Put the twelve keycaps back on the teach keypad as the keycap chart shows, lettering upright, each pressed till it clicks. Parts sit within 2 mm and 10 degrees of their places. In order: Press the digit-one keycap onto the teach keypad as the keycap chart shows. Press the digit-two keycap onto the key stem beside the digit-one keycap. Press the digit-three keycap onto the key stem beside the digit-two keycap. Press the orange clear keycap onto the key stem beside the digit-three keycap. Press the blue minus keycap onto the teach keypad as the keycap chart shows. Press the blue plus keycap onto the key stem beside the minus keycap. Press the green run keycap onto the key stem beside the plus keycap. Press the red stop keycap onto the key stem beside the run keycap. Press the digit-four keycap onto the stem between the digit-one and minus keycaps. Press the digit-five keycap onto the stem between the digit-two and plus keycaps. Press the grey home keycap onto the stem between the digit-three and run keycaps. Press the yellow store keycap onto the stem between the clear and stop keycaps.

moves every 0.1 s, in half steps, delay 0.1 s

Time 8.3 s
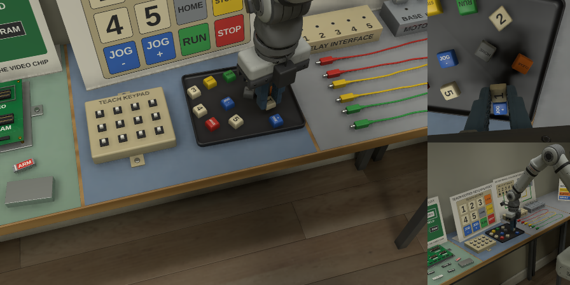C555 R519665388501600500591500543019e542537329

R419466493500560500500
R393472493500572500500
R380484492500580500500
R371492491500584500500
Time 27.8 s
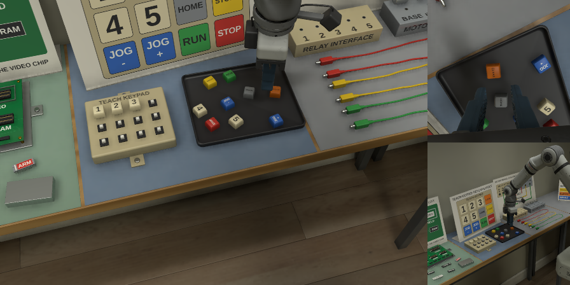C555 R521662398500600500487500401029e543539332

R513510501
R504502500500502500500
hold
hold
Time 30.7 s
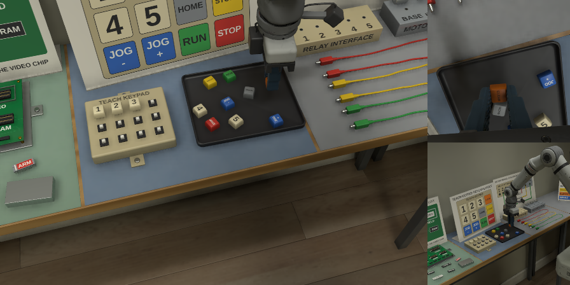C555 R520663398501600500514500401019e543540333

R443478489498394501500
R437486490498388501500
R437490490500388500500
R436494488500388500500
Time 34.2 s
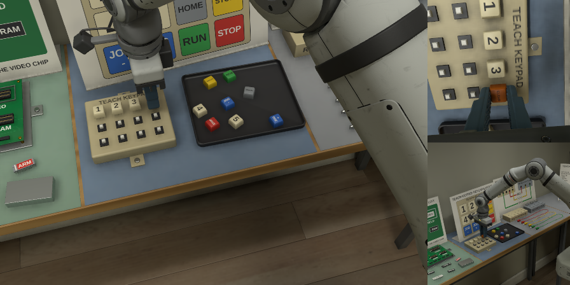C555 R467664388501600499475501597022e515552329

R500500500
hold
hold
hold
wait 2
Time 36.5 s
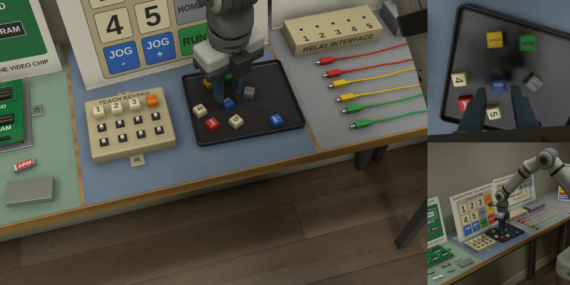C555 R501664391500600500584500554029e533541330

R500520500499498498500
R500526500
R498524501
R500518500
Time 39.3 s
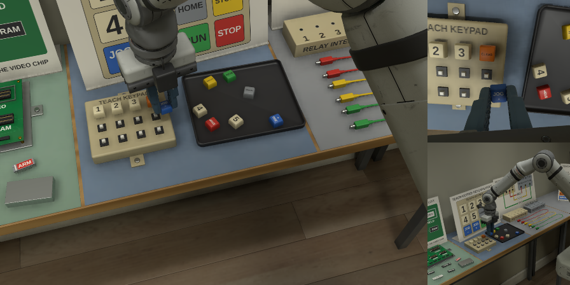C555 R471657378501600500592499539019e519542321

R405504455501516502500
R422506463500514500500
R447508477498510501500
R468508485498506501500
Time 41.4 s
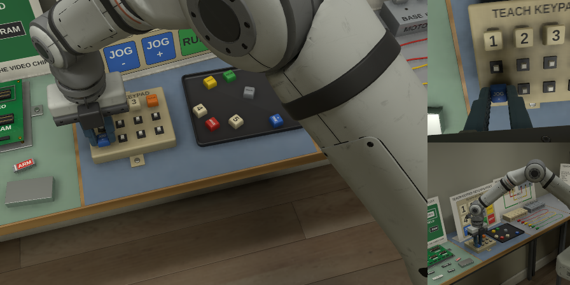C555 R448664367500600500597500525023e506550318

hold
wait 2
R502486499
R504474500
R517472504
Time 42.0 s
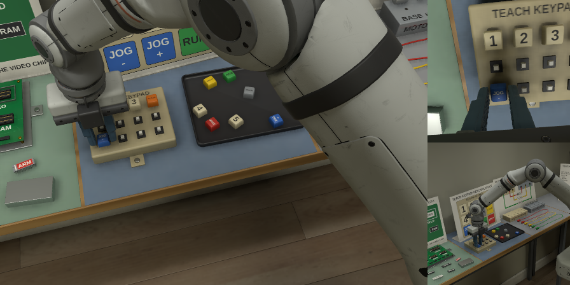C555 R448663367500600500597500525023e506550318

R535482507500498500506
R564490512500494500500
R588490517500492500500
R611494521500492500500
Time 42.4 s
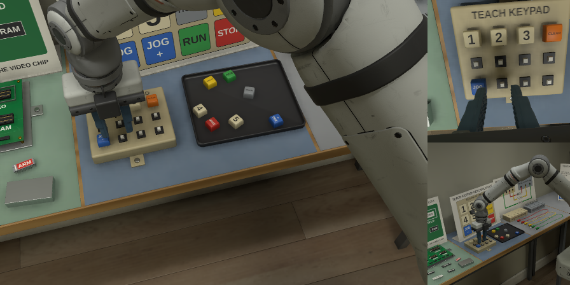C555 R457659369500600500596500527029e511545317

R620496523500492500500
R627498523499492498500
R627498525499492498500
R626500525501492497500
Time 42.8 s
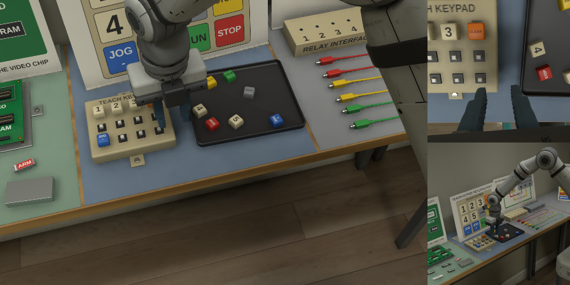C555 R484658374500600500594500533029e526536319

R626500525502490499500
R625502524500490500500
R622506522500492500500
R608516520499494498500
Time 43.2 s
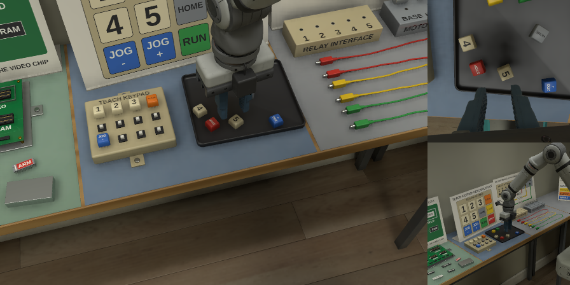C555 R509659379499600500592501539029e539532321

R585522516501494497500
R557522511
R533518506501496497500
R514510503
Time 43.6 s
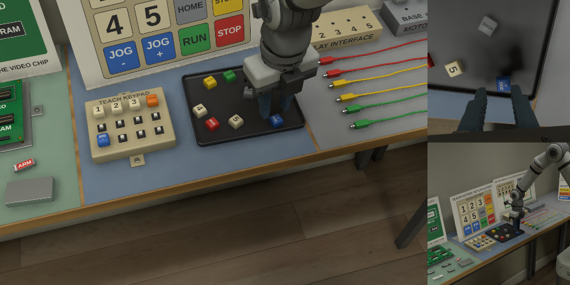C555 R522663381500600500591500542029e544532324

R504504500500500500500
hold
hold
R498500501
R498506501
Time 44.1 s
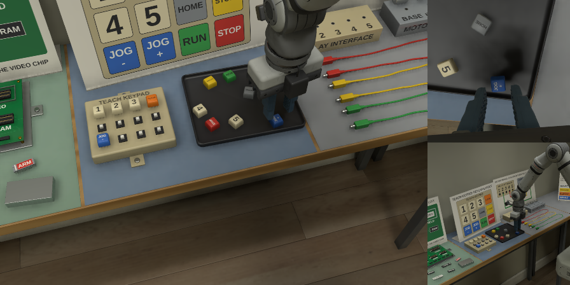C555 R523664381500600500591500542029e544533325

R500516500
R500524500500498500500
R500526500
R500522500
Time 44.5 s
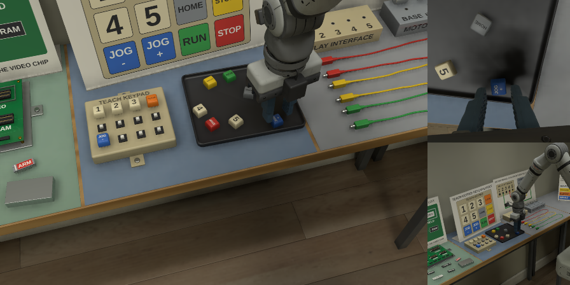C555 R523667381500600500590500543029e543535327

R500516500
R500510500
hold
hold
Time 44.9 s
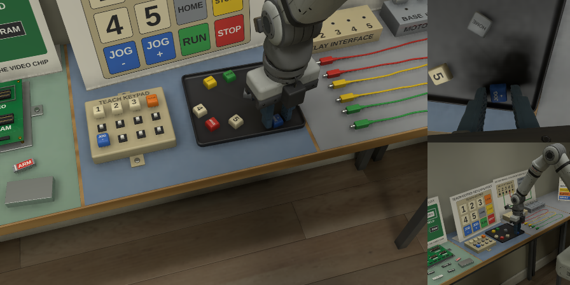C555 R523670381500600500590500543029e543536329

R500498500500500500471
hold
hold
hold
hold
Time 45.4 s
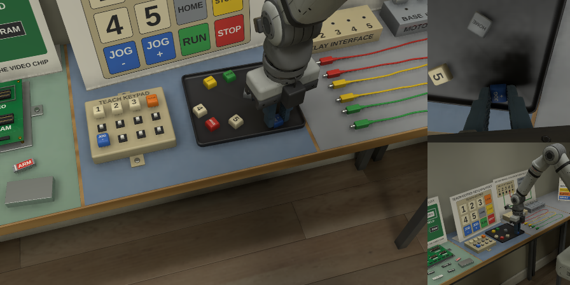C555 R523670381500600500590500543019e543536329

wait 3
R500482500
R497466499500502500500
R490460498500512500500
R476468495500524500500
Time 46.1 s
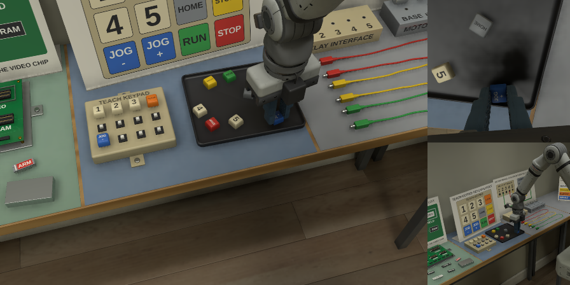C555 R523666381500600500591500542019e543533326

R451468492500542500500
R429466486500558500500
R405472481500572500500
R394482480498580501500
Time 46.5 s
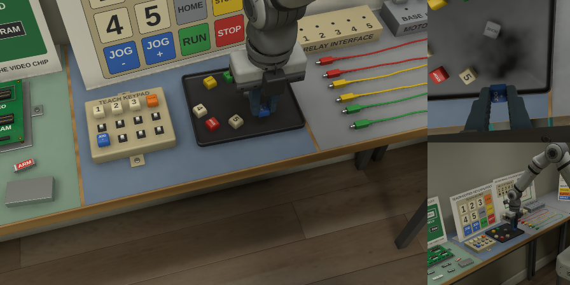C555 R514660380500600501599500517019e540532322

R387492478499582503500
R385496479501584502500
R384498477501584502500
R385500479501584502500
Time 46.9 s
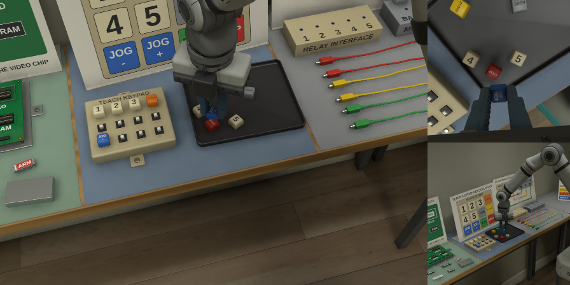C555 R489658375501600500589500455019e527535319

R387500478499584503500
R387500480499582503500
R401504481500574500500
R419508484500560500500
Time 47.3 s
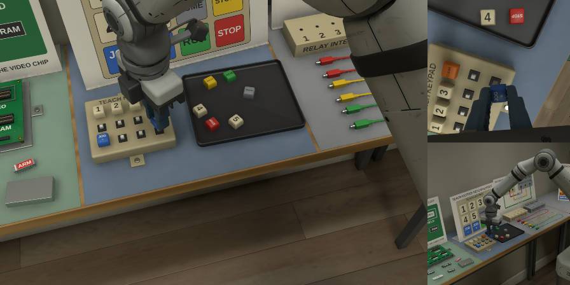C555 R469657371500600500556500417019e518540318

R445508488501542502500
R465506495501526502500
R484504498500514500500
hold
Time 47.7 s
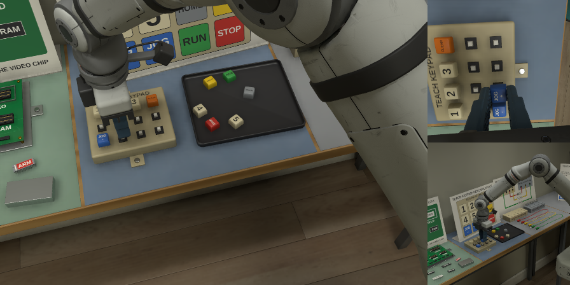C555 R456659369500600500527500404019e511545317

hold
hold
hold
R502510499
R502520499
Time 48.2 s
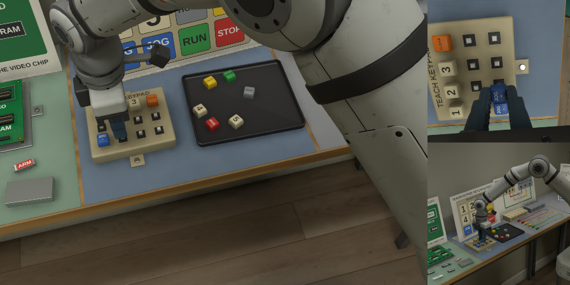C555 R455659369501600500525500403019e511545318

R502524499
R500520500501498502500
R500516500
R500514500
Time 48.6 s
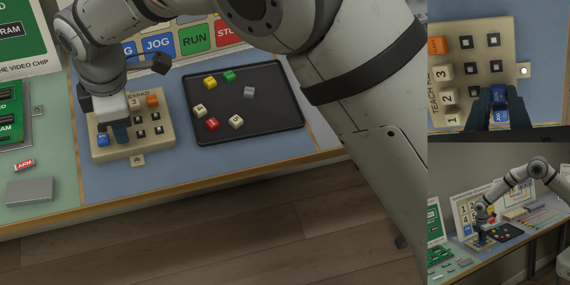C555 R456663369500600500525500403019e510547319

hold
hold
R502506499
R502502499500500500514
R502500499500500500504
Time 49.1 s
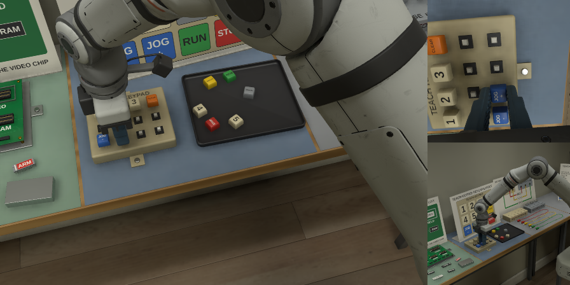C555 R455664369500600500526500403019e510547319

hold
hold
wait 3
R500486500
R503474501500498500500
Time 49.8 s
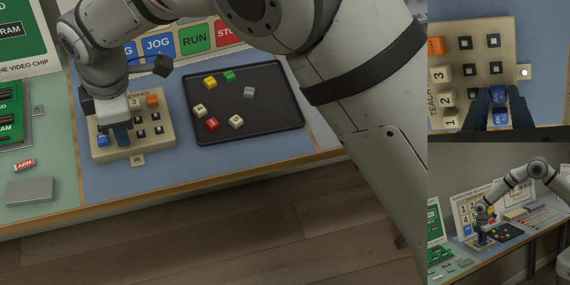C555 R456664369500600500526500403023e510547319

R511472511500488500500
R526484521500472500506
R547490541500446500500
R567490556500424500500
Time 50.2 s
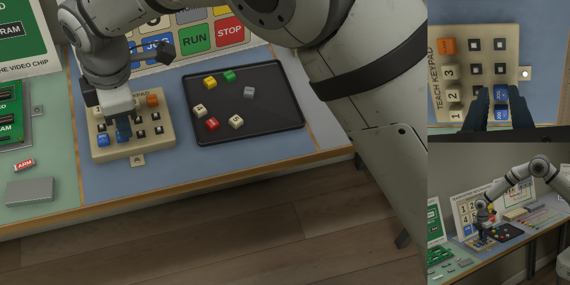C555 R459660372500600500538500408028e514544319

R583492569499408498500
R591498577499400498500
R594500580500394500500
R594500580502394499500
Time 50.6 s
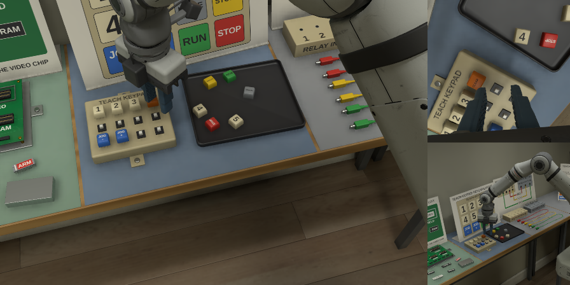C555 R473659384500600500581500441029e520544325

R594502580502392499500
R590508579502394499500
R579516569500408500500
R564522554501424497500
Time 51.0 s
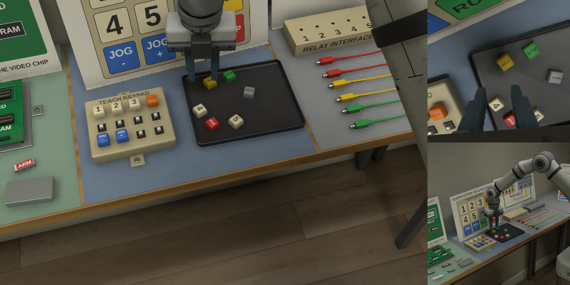C555 R494660402499600500598501520029e531547335

R543522534501446497500
R524518520502466499500
R510510509500484500500
hold
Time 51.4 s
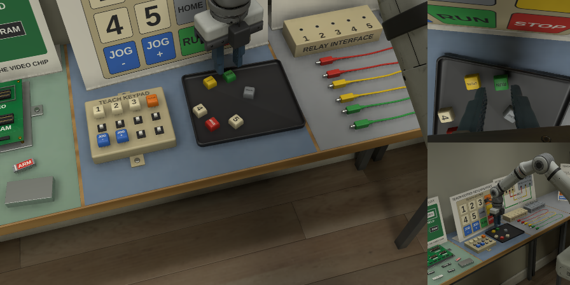C555 R502664408500600500587500550029e533550339

hold
hold
hold
R499510498
R499520498
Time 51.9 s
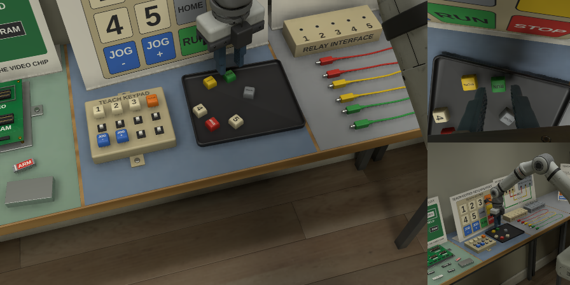C555 R502664408500600500586500552029e533550339

R502528499
R500524500
R500518500
R500512500
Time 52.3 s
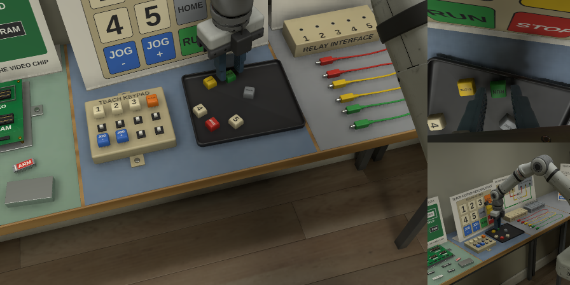C555 R503669408500600500586500552029e533552341

hold
hold
hold
R499500498500500500471
hold
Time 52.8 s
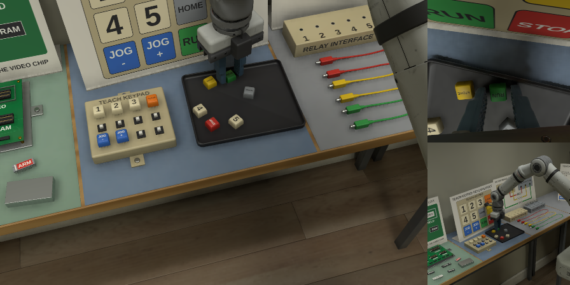C555 R503670408500600500586500552029e533553341

hold
R500498500
hold
hold
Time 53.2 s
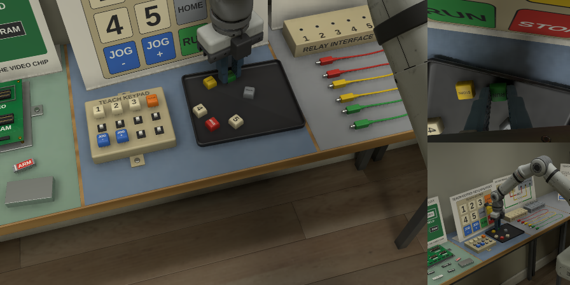C555 R502670408500600500586500552019e533553341

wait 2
R500482500
R500466500500498500500
R496464495500486500500
R488472488500468500500
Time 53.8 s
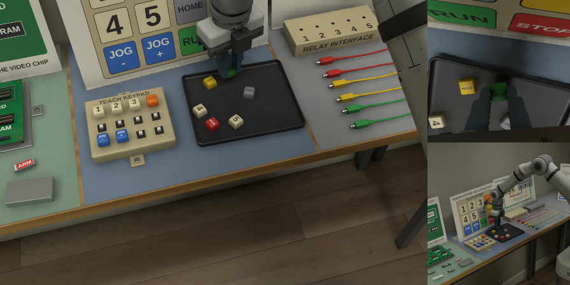C555 R502665408500600500584500555019e533551339

R477474477500440500500
R467468468500418500500
R456470458500400500500
R447478451500390500500
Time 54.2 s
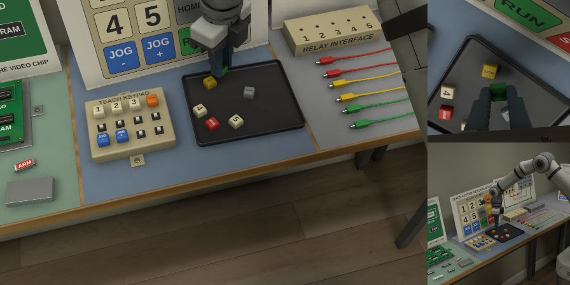C555 R497660403500600500554500584019e532547336

R443486446500384500500
R444492445500384500500
R444496445500384500500
R443498446500384500500
